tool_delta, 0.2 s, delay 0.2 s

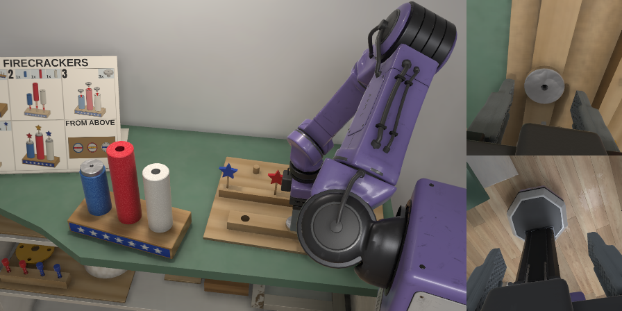R 573 531 556, 0 100 0, 93 0 -36, 94. L 171 821 791, 0 100 0, 17 0 98, 66. Base. Camera 894, 2 64 77, 100 -3 0

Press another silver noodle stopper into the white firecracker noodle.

L500500509500500500500 B500500500
